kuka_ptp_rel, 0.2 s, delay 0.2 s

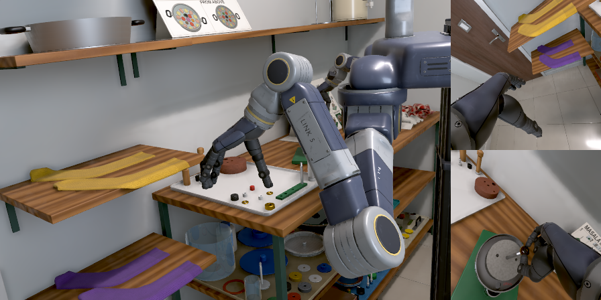R joints 105 90 -83 63 107 -65 -35, 336 -684 198, 1 0 -100, 98 -18 1, 9, tips 17 30 107, 18 63 108, 6 45 65, -10 42 58, -22 41 52. L joints -92 -66 144 127 82 -113 20, 322 350 283, 0 0 -100, -100 0 0, 96, tips 15 12 123, 21 -106 124, 4 -106 125, -13 -107 122, -28 -104 102. Torso joints 557. Base. Camera 42 1071 567, 37 -89 -27, -93 -36 -9

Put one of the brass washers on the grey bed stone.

R: PTP_REL {A1 -2.11, A2 -2.23, A3 0.81, A4 -6.31, A5 3.54, A6 -3.59, A7 -2.86}
R: GRIP(0.0)
L: PTP_REL {A1 0.12, A2 0.37, A3 -0.23, A4 0.17, A5 -0.29, A6 0.10, A7 -0.20}
SET_torso({t1 1.7})
